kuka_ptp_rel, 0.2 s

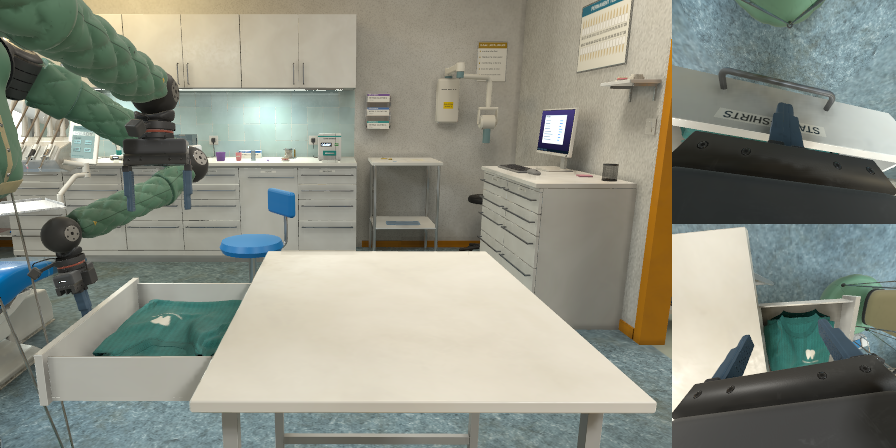R joints 97 42 -107 130 84 -85 -12, 567 -127 1072, 3 -14 -99, -99 -16 0, 91. L joints 56 39 -126 138 17 -84 117, 284 114 754, 21 0 -98, 0 100 0, 0. Torso joints 806. Base. Camera 900 -1069 1228, 0 98 -20, 100 0 0

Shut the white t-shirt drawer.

L: PTP_REL {A1 0.33, A2 0.17, A3 0.37, A4 -0.30, A5 0.28, A6 0.38, A7 -0.43}
L: GRIP(0.5)
